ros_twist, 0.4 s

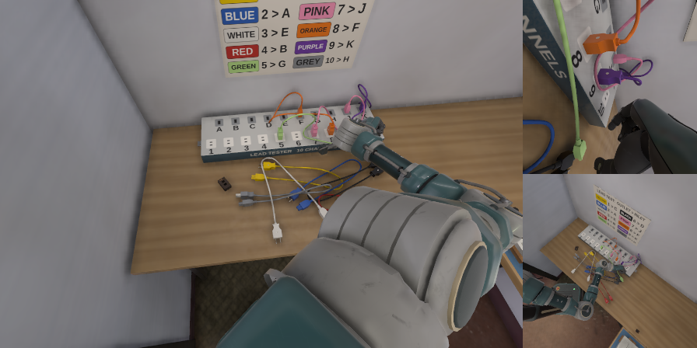R 202 -682 74, -57 -46 -68, 62 -78 1, 29, tips 15 16 125, 15 78 125, 6 44 74, -10 40 66, -21 39 60. Base. Head -45 57. Camera 100 -55 693, 38 -38 -84, -71 -71 0

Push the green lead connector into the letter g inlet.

twist: {linear: {x: -0.016, y: 0.001, z: -0.038}, angular: {x: 0.04, y: -0.04, z: -0.13}}
gripper: {position: 0.022}
thumb: {thumb_x: 0.000, thumb_y: 0.014, thumb_z: 0.000}
index: {index_x: 0.000, index_y: -0.010, index_z: 0.002}
middle: {middle_x: 0.000, middle_y: 0.000, middle_z: 0.000}
ring: {ring_x: 0.000, ring_y: 0.000, ring_z: 0.000}
little: {little_x: 0.000, little_y: 0.000, little_z: 0.000}
cmd_vel: {linear: {x: 0.000, y: 0.000}, angular: {z: 0.000}}
head: {pan: 0.00, tilt: 0.00}
